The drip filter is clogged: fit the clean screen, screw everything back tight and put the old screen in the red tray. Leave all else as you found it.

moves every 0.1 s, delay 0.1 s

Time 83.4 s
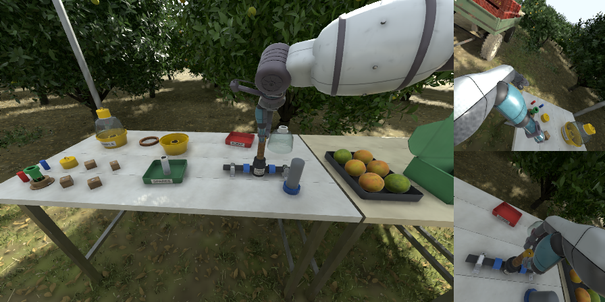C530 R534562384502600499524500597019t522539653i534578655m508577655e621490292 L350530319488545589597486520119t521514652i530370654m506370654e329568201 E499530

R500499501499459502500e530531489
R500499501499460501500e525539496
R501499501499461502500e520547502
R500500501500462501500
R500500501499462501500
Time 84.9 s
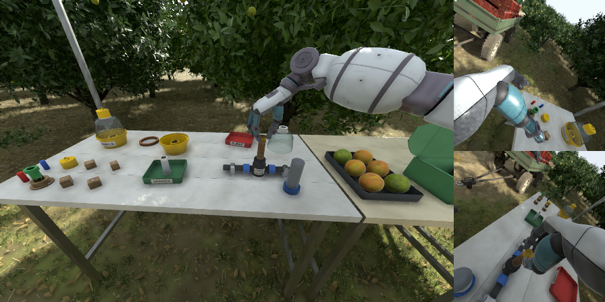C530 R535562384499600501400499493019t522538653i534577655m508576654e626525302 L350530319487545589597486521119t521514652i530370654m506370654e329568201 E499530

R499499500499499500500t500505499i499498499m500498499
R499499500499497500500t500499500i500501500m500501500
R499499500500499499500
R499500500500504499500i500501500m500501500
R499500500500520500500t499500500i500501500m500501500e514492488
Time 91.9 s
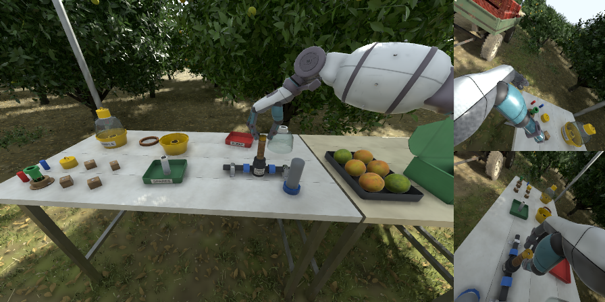C530 R535561385501600500407501536028t522533653i534582655m509581654e633520295 L350530319488545589597486521119t521514652i530370654m506370654e329568201 E499530

R500501499501538501500e508479485
R501501500501539501500m500501500
R500500499501538500500e500491497
R499500499501539500500e495508508
R499501500501542500500e489518517
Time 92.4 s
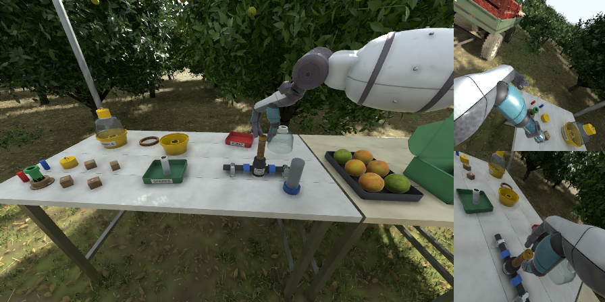C530 R535561384500600500451500587034t521531653i534585655m509584655e637511289 L350530319488545589597486521119t521514652i530370654m506370654e329568201 E499530

R499500501501546500500
R499500500500549499500
R498498499500553499500
R498500499500556499500
R499500501501559498500e449486532
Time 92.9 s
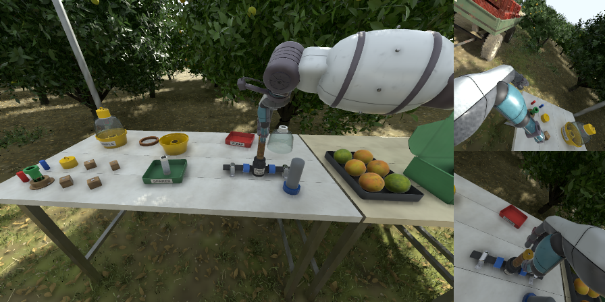C530 R534561384498600499531501595034t521531653i534585655m509585655e626512299 L350530319487545588597486521119t521514652i530370654m506370654e329568201 E499530

R499501501500560498500e441470527
R498500501499561498500e435453519
R499499500499562498500e433449512
R499498500500562498500e434456508
R500498501500556498500e444473508
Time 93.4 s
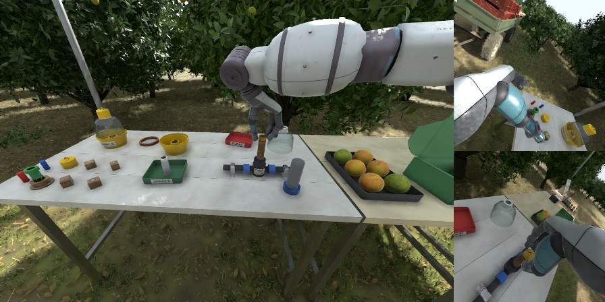C530 R534562384498600500598502518034t521531653i534585655m509585655e598496311 L350530319487545588597486521119t521514652i530370654m506370654e329568201 E499530

R501497502499541499500
R502499501499529499500e479499506
R502500500499523499500e483497503
R499499500500522500500e483493501
R499500500500521500500t500501500i500498500m500499500e477483497
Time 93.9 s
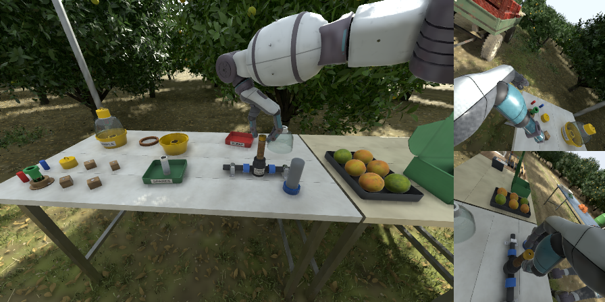C530 R534562384500600500586500450034t521531653i534585655m509585655e580489314 L350530319487545588597486521119t521514652i530370654m506370654e329568201 E499530

R500500500500516500500t500504500i500495500m500495500e474477494
R500499500500509500500t500508500i500494500m500492500e479480493
R501499500t500504500i500494500m500495500
R501499500500497500500t500504500i500499500m500495500
R501500500500477500500t500500499i500497499m500499499e504490494
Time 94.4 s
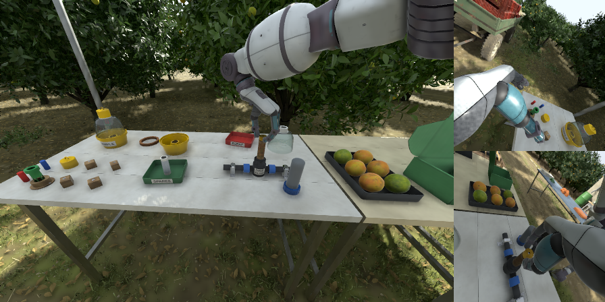C530 R534561384500600500572500431023t521537653i534581655m509579655e571481312 L350530319487545589597486521119t521514652i530370654m506370654e329568201 E499530

R500500500500455499500t501507498i499495498m500497498
R500500499500443499500t501512497i499493498m500495498
R500500499500442500500t502515496i499493498m500493497e550505489
R501499499500441500500t501516496i499492498m500492497e567523492
R502500500500441500500t501514496i498490498
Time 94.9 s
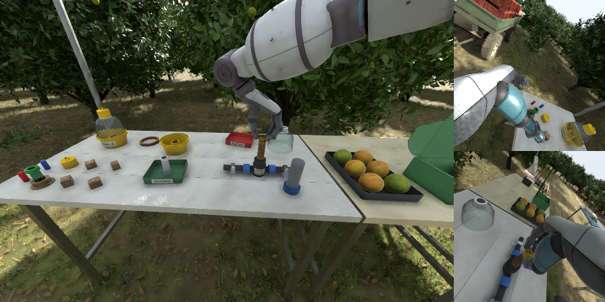C530 R534562384500600499600500498019t522539652i534579655m509578654e583478307 L350531319488545589597486521119t521514652i530370654m506370654e330568201 E499530

R501499500501440501500
R501499500500440501500i499493498e562512473
R501500500500441501500t501516495e561517472
R501500500500443501500
R501500500500447501500e550526476
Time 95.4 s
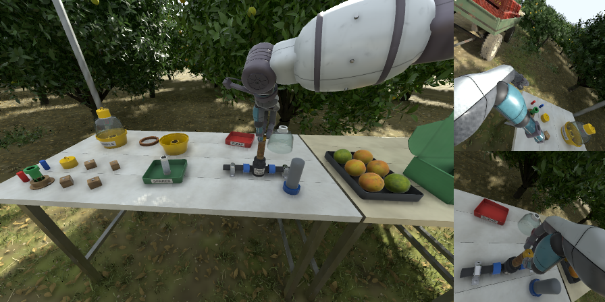C530 R534561384501600499550500587019t522539653i534578655m509577654e614486296 L350530319488545589597486520119t521514652i530370654m506370654e329568201 E499530

R501500501500453501500
R500499501500458502500
R500500501499461502500e527536493
R499499501499461502500e521546501
R500499501499462501500
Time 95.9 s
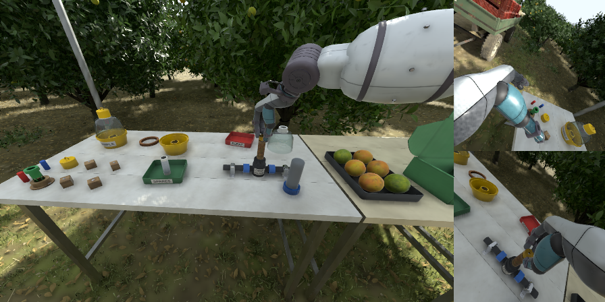C530 R535562384501600500469500595019t521539652i534578655m509577654e633501288 L350530319488545589597486521119t521514652i530370654m506370654e329568201 E499530

R500500501500462501500
R499500501500462500500
R499500501499462500500
R499500501498461500500
R499500501498458500500e480517523
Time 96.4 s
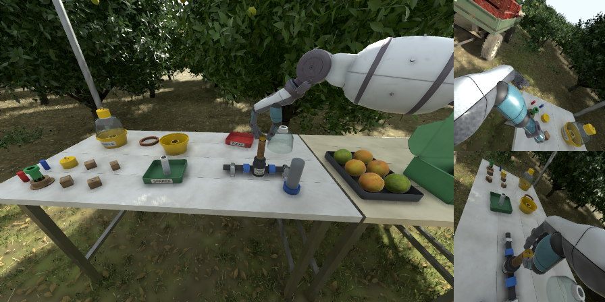C530 R535561384500600501416500554019t521539653i534578655m509576654e636517292 L350530319488545589597486521119t521514652i530370654m506370654e329568201 E499530

R498499501499455500500
R498499501499463499500
R498499500499481499500
R499499500499494499500
hold
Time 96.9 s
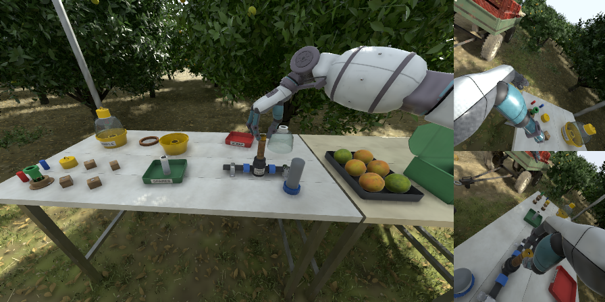C530 R535561384499600501400499494018t523538653i534578655m509576654e626525302 L350530319487545588597486521119t521514652i530370654m506370654e329568201 E499530

hold
Rt499510497i499494498m500497499
Rt500505499i499497500m500499500
R499499500500498500500t500501500i499500500m500499500
Rt500500499i500501500m500500499
R499500500500500500500t500500499m500501500
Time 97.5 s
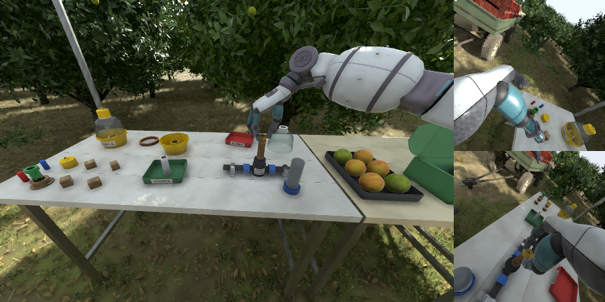C530 R535561385500600500400500492021t522537653i534579655m509576654e625525303 L350530319488545589597486521119t521514652i530370654m506370654e329568201 E499530

R500500499500512500500i500501500e510493491
R500500499500530500500t499500500i500501500m500502500
R501499498500542500500t500497500i500505500m500505500
R501500498501543500500t500495501m500506500e524483474
R500499499501541501500m500505501
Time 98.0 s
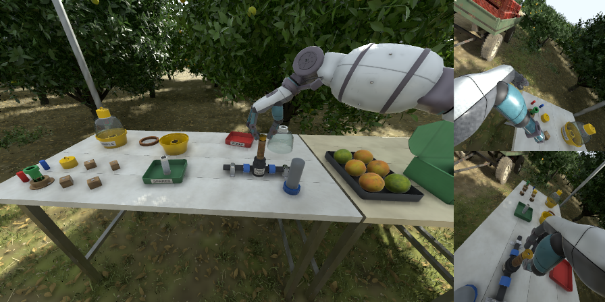C530 R535561385501600499404501527026t522534653i534581655m509579654e632521297 L350530319488545589597486521119t521514652i530370654m506370654e329568201 E499530

R499500499501539501500t500498501e512477481
R500501499501538501500m500502500
R500500499501538500500t500501500
R500499499501538500500e498500502
R499499500501540500500e494516512
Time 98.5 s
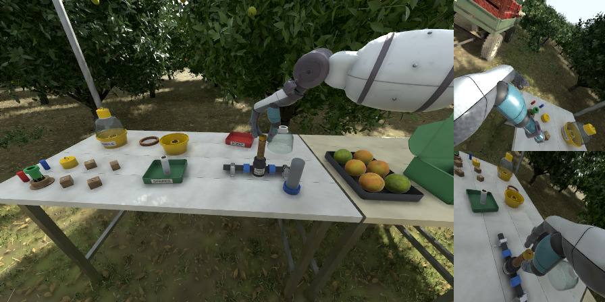C530 R535561384500600499444501583034t522531654i534584655m509585654e636510289 L350530319488545589597486521119t521514652i530370654m506370654e329568201 E499530

R500501501501544500500i499500500e487518519
R500501501501547500500
R499500500501551499500
R499498500501554499500e458480528
R498499500500557499500
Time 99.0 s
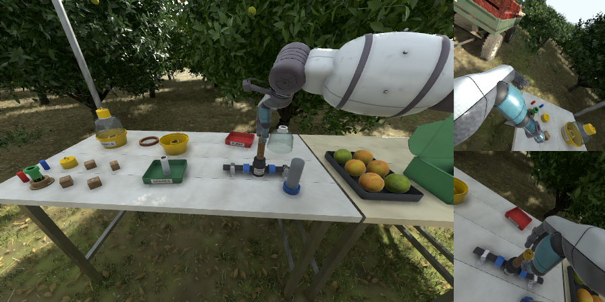C530 R534562384498600499520501598034t522531653i533585655m509585654e629514297 L350530319487545588597486521119t521514652i530370654m506370654e329568201 E499530

R499500500500560499500e444482532
R498501501499561498500e438465525
R499500501499561498500e432450517
R499498500499561498500e433452511
R500498500500561498500e437462508
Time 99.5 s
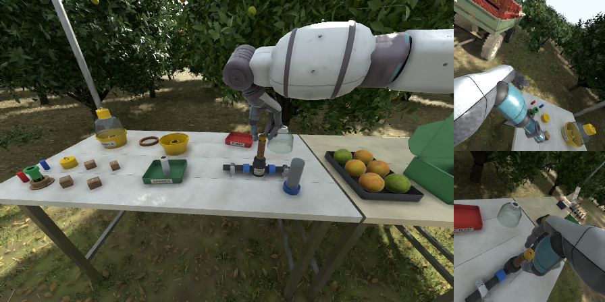C530 R534562384498600500595502531034t522531653i533585655m509585654e602499310 L350530319487545588597486521119t521514652i530370654m506370654e329568201 E499530

R501498501500551498500e452479507
R501498502499536499500
R502500501499526499500e481500505
R501499501500522500500e484495502
R499499500500522500500e480489500
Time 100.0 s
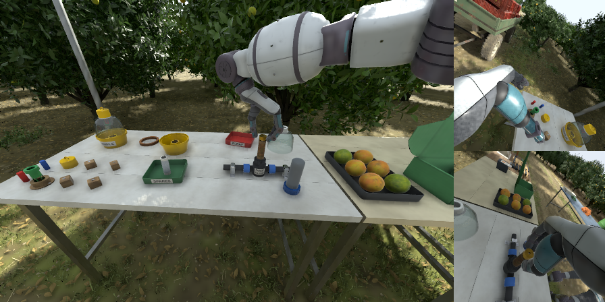C530 R534561384500600500588500453034t522531653i533585655m509585654e581490313 L350530319487545588597486521119t521514652i530370654m506370654e329568201 E499530

R499500500499520500500t500504500i500497500m500498500e474480495
R500501500499513499500t500506500i500494500m500494500e475479493
R500499500500506500500m500491500e484484494
R501499500500500500500t500505500i500494500m500495500
R501499500500488500500t500505500i500499500m500495500
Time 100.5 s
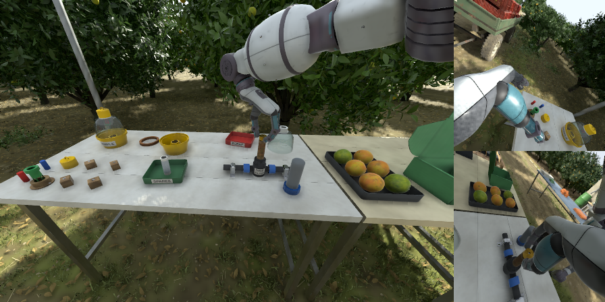C530 R534561384500600500572500431024t522536653i533581655m509580654e571482312 L350531319487545588597486521119t521514652i530370654m506370654e329568201 E499530

R501501500500466500500t500501499i500497499m500499499e510487490
R500500499500448500500t500508497i500495498m500496498
R500500498500441500500t501514495i499492497m500493497e542495486
R500500499500441500500t501518495i499491498m500491497e561516492
R501499500501441500500e567523490
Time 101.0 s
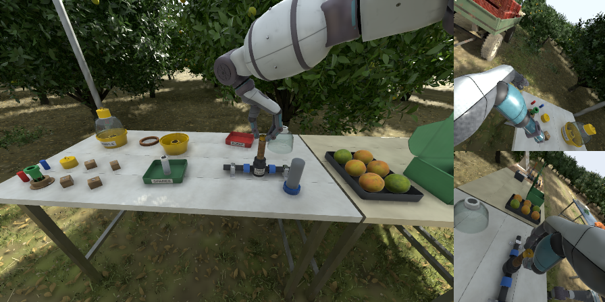C530 R534561384500600499599500487020t522538653i534579655m509578654e580477307 L350531319488545589597486521119t521514652i530370654m506370654e330568201 E499530

R501499500501440501500i498491498
R501499499501440501500t502517495e562510474
R501499500500440501500
R501499500500442501500e559519472
R501500500500445501500
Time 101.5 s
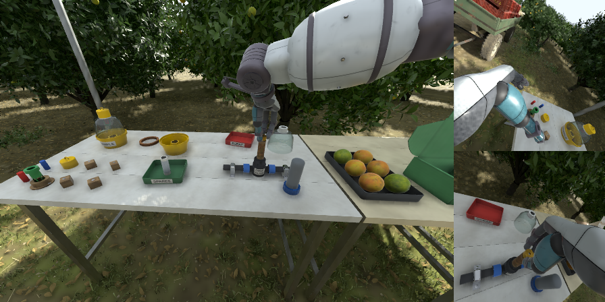C530 R534561384501600499558500581019t521538653i534578655m509577655e612486297 L350530319488545589597486520119t521514652i530370654m506370654e329568201 E499530

R501500500500451501500e545526478
R501499501500456502500
R500500501500459502500
R500500501499461502500e523541498
R500499501499462501500e519548503
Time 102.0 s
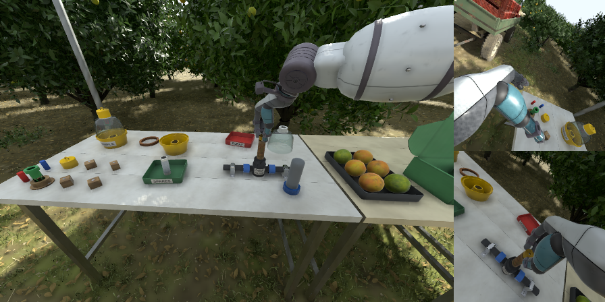C530 R534561384501600500475500597019t522538653i533578655m509577654e632498288 L350530319488545589597486521119t521514652i530370654m506370654e329568201 E499530

R501500501499462501500
R500500501499462501500
R499499501499462501500
R499500501499462500500e489519517
R499500501499460500500
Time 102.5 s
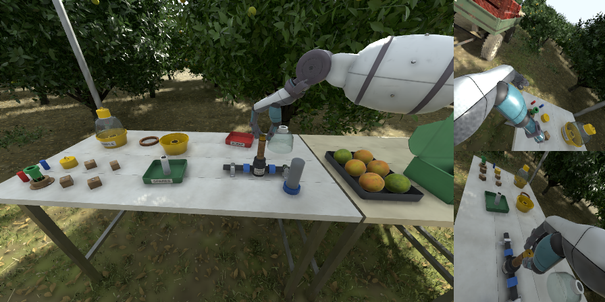C530 R535561384500600501419500559019t522538653i533578655m509576654e636517291 L350530319488545589597486521119t521514652i530370654m506370654e329568201 E499530

R499499501499456500500e477515526
R499500502498457500500
R499499501499472499500
R499499501499489499500
hold
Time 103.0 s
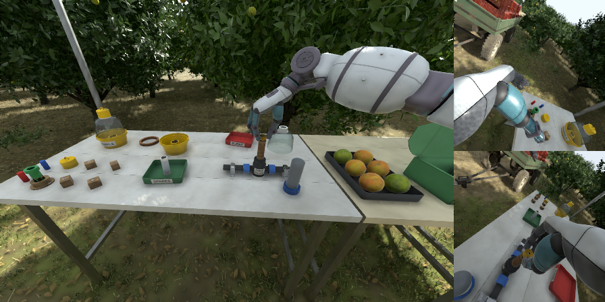C530 R535561384499600501400499495019t523538653i534578655m509576654e627525302 L350530319487545588597486521119t521514652i530370654m506370654e329568201 E499530

hold
R499500500499498499500t500513497i499494498m500495498
R499499500499497500500t500504499i500498499m500498499
R499499500500499500500t500499500i500501500m500501500
R500500500500505500500
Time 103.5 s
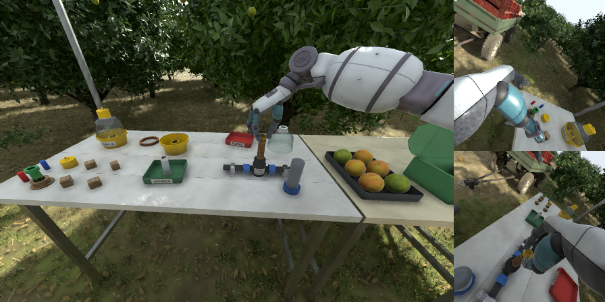C530 R535561385500600500400500491020t523537653i534578655m509576654e625525303 L350530319488545589597486521119t521514652i530370654m506370654e329568201 E499530

R500500499500521499500i500501500m500501500e515491487
R500500499500537500500t500500499i500501500m500501500
R501499498500544501500t500498500i500503500m500503500e526482473
R501499498501542501500t500494500i500506500m500507500
R500499498501540501500t499494500i500505500
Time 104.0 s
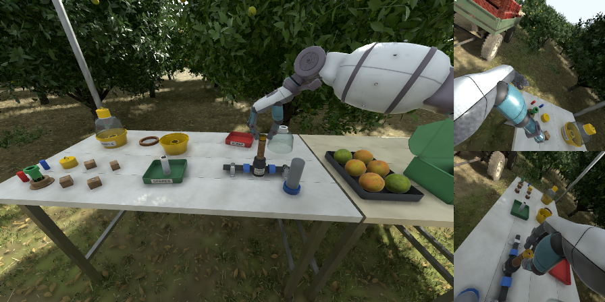C530 R535561384501600499406501534025t523535653i534580655m509578655e633520295 L350530319488545589597486521119t521514652i530370654m506370654e329568201 E499530

R499501499501539501500t499497500e508476484
R500501500501538500500t499501500
R499500499501538500500e499489497
R499500499501539500500i500499500e497510507
R500501500501542500500e491523517
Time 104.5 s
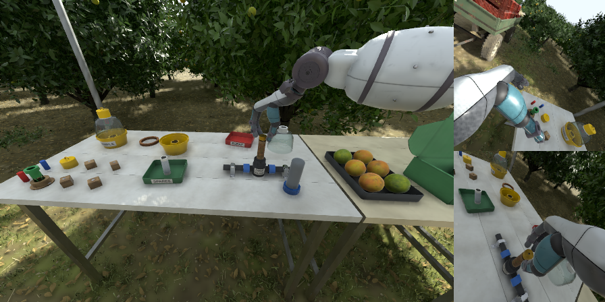C530 R535561384500600500449500586034t522531653i534585655m509584655e636510289 L350530319488545589597486521119t521514652i530370654m506370654e329568201 E499530

R500500501501545500500
R499500500501549500500
R498498499501552499500
R498500499500556499500e454483531
R498500501500559499500e447481532
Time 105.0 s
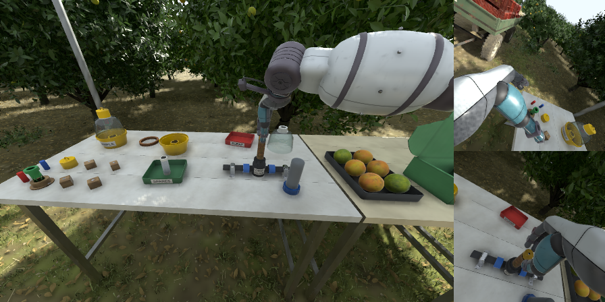C530 R534561384498600500529500596033t522531653i534584655m509585655e627513299 L350530319487545588597486521119t521514652i530370654m506370654e329568201 E499530

R498501501499560499500e441471528
R498501501499561498500e436459521
R499499501499562498500e432451514
R500498500499562498500e434454508
R501497500500557498500e444469507
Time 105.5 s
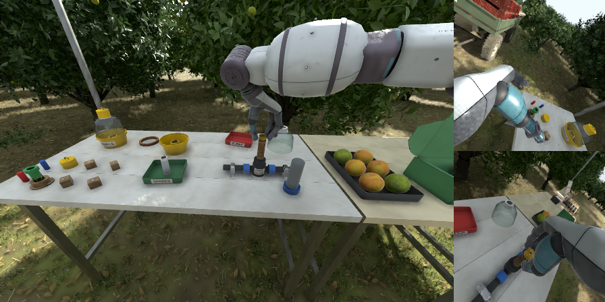C530 R534562384498600500598502521033t522531653i534584655m509585655e599497311 L350530319487545588597486521119t521514652i530370654m506370654e329568201 E499530

R501498501500543498500e462488507
R501499501499531499500e475497506
R501500501499525500500e482497503
R500499500500523500500e484495502
R500499500500521499500t500501500i500497500m500498500e477484497
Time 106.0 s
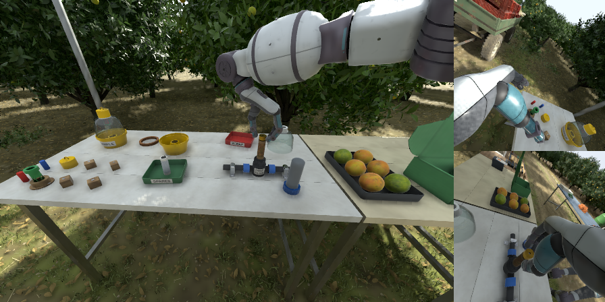C530 R534561384499600500586501449033t522531653i534584655m509585655e580489313 L350530319487545588597486521119t521514652i530370654m506370654e329568201 E499530

R500500500499516499500t500505500i500494500m500495500e474478493
R500499500499509500500t499508500i500494500m500495500e478481494
R500499500500502500500t499504500i500494500m500495500
R501500500500495500500t500504500i500499499m500495500
R501501500500475500500t500502500i499496499m500499500e506490493
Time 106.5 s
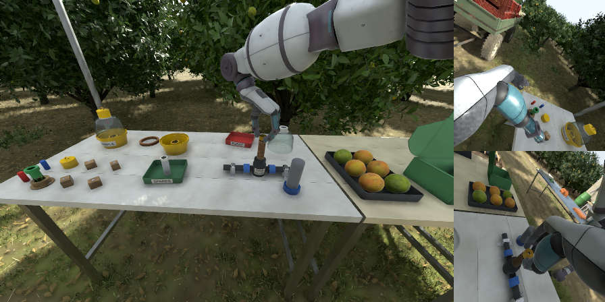C530 R534561384500600500572500431023t521537653i534580655m509580655e571481312 L350531319487545588597486521119t521514652i530370654m506370654e329568201 E499530

R500500500500454500500t501509497i499494498m500497498
R500499498500443500500t501513496i499492498m499495497e532486484
R500500498500441500500t501515496i499492498m499493497e553506489
R501499499500441500500t501516495i498491497m499492497e567522491
R501499499501440500500i498490497m500493497
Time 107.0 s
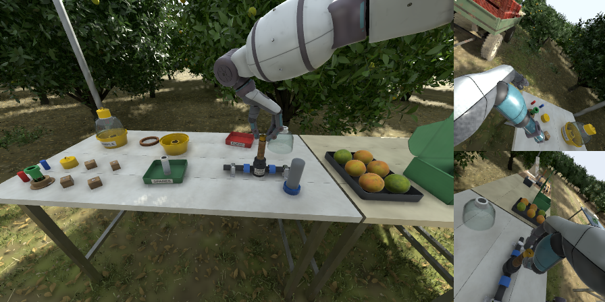C530 R534562384500600499600500500019t522539653i534578655m509578654e584478307 L350531319488545589597486521119t521514652i530370654m506370654e330568201 E499530

R501499499501440501500
R501498499500440501500i499492498e563512472
R502499500500441501500e561517471
R501499500500443501500
R502499500500448501500e550527476
